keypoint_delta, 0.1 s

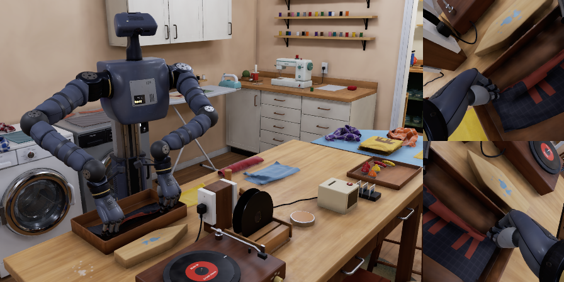R -353 695 1211, -26 93 25, 74 35 -57, 0, tips 13 47 123, 22 49 125, 2 52 127, -13 48 122, -28 50 109. L -199 695 1373, -26 93 25, -61 -36 71, 0, tips 16 -44 125, 22 -56 127, 3 -49 126, -13 -48 122, -28 -50 109. Base. Camera 734, -1 30 95, 100 2 0

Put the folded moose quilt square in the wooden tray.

R502501498490496507510505492t502483501i500515501m501514499r499518501l500518501 L502501499493496508507505492t500512499i499490499m501485501r499482501l499481501 B500500500
